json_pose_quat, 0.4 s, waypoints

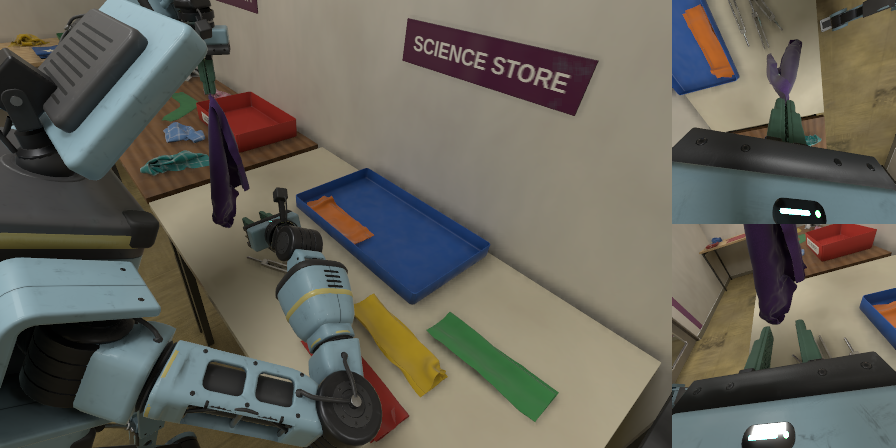R 448 6 176, 9 95 -30, 100 -9 0, 32. L 471 180 431, 0 0 -100, -86 51 0, 2. Base. Camera 119 -638 714, 53 58 -62, 75 -66 2
{"right": {"position": [0.448, 0.006, 0.176], "rotation": [0.399, -0.596, -0.544, -0.436], "gripper": 0.032}, "left": {"position": [0.471, 0.180, 0.431], "rotation": [0.000, -0.494, 0.869, -0.002], "gripper": 0.002}, "base": [0.000, 0.000, 0.000]}

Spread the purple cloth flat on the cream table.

{"right": {"position": [0.448, 0.006, 0.175]}, "left": {"position": [0.471, 0.182, 0.431], "rotation": [0.000, -0.391, 0.921, -0.001], "gripper": 0.000}}
